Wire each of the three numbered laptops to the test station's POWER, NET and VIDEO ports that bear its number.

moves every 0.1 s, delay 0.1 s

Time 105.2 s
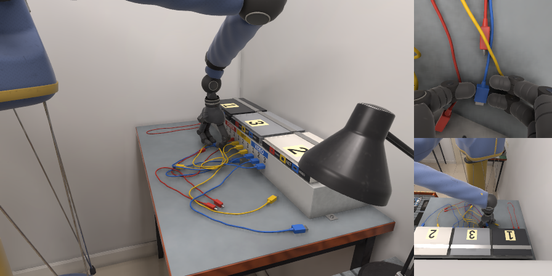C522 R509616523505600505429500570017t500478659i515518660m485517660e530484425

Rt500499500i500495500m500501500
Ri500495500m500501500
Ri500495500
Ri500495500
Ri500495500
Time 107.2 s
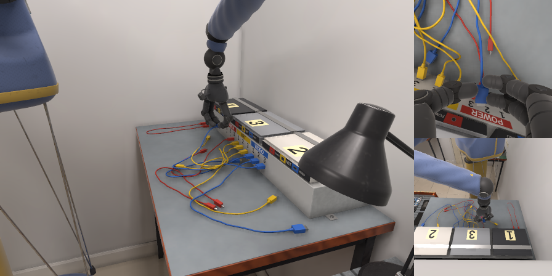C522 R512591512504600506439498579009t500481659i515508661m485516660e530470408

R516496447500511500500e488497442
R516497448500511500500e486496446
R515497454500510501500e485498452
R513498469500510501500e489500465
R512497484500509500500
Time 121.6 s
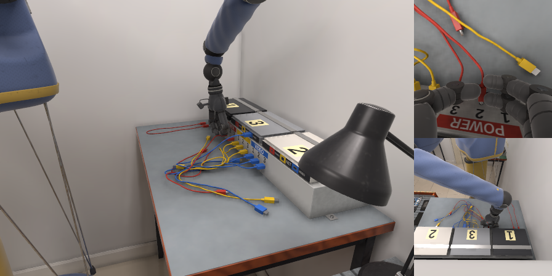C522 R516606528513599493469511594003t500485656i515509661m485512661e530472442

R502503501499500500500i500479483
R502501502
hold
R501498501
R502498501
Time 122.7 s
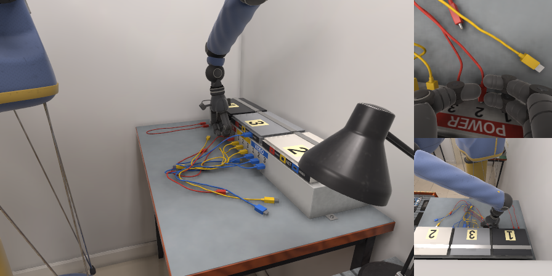C522 R518607529513599493469511594003t500486656i515509661m485512661e529472444

R507499502
hold
Rt500521488i500478485m500476484
hold
R503496500t500512497i500481487m500476484
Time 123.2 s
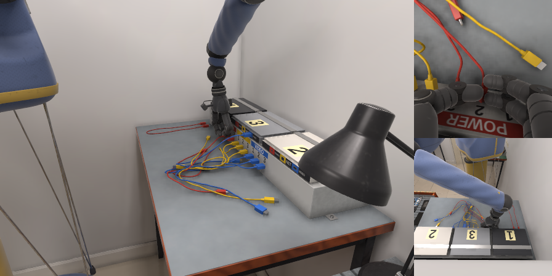C522 R519608530513599493468511594000t500495649i515506659m485511662e529472445

Rt500508499i500481488m500477484
hold
Rm500478484
R500497498t500500502i500489492m500486489
R497498499t500485508i500506498m500502495
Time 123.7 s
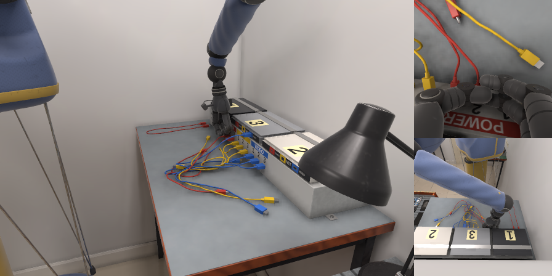C522 R519608531513599493468511594000t500501649i515504660m485508662e529472445

R496495498t500474511i500518500m500515498
R495488498t500474511i500518500m500517498
R490473501501496500500i500516501
R484460504500490500500t500492501i500507501m500506500
R478451508500482500500t500498499m500501500e500473499
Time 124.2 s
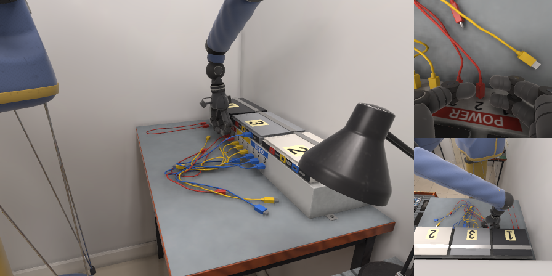C522 R518603530513599493466511594024t500476659i515521660m485523660e529469444

R474452511500474501500t500500499e499471501
R473467511500466502500e499480500
R475485511500461502500e499490501
R479507511500460502500
R483522513500463502500
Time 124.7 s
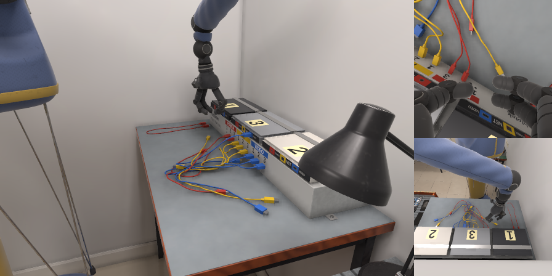C522 R504585536513599502419509559027t500474658i515523660m485524660e529458444

R490532512500474501500
R496536510500485501500e499520511
R499536509500491500500
R501533508500493500500
R500527506501495500500
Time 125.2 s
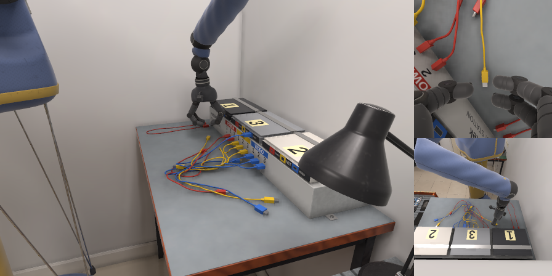C522 R501603542510599505404508525027t500474658i515523660m485524660e528468451

R500517504501497500500
R499508502
hold
hold
hold
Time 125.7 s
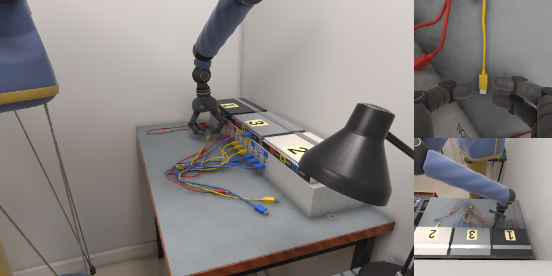C522 R502610544509599506403508521027t500474658i515523660m485524660e528471452

R499502495500492502500
R498506490500485503500
R498509491500488503500e502504489
R498509496e500503499
R499508500500499500500e499505503
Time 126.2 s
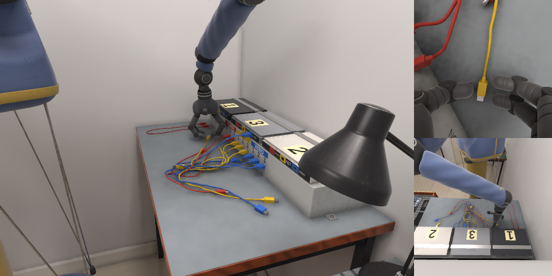C522 R501613541505600507400504506027t500474658i515523660m485524660e528472449

R499505501
R499502500
hold
hold
hold
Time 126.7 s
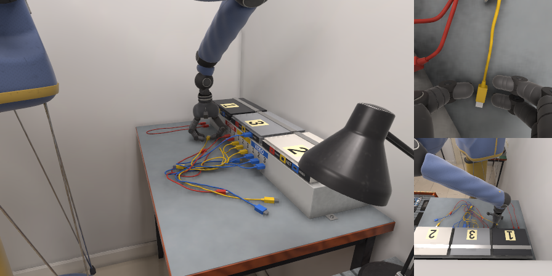C522 R501616541505600507400504506027t500474658i515523660m485524660e528473449

Rt500504500i500496500m500496500
Rt500505500i500495500
Ri500495500m500495500
Rt500503500i500495500m500495500
Rt500503500i500495500m500495500
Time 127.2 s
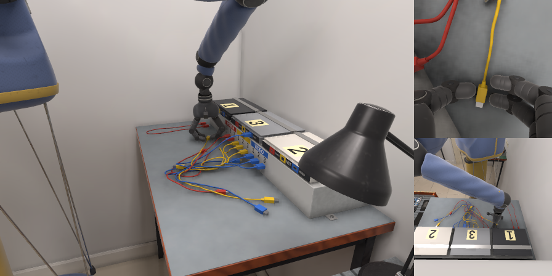C522 R501616541505600507400504506018t500479658i515519660m485520660e528473449

Rt500503500i500495500m500495500
Rt500503500i500495500m500495500
Rt500504500i500495500m500495500
Rt500499500i500495500m500501500
Ri500495500m500501500
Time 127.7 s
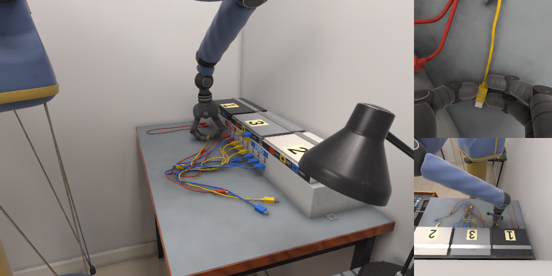C522 R501616541505600507400504506008t500482659i515512661m485514660e528473449

Rt500505497i500496497m500496498
Rt500515492i500490493m500487494
Rt500519489i500487491m500484492
hold
R498497500t500518490i500486492m500484492
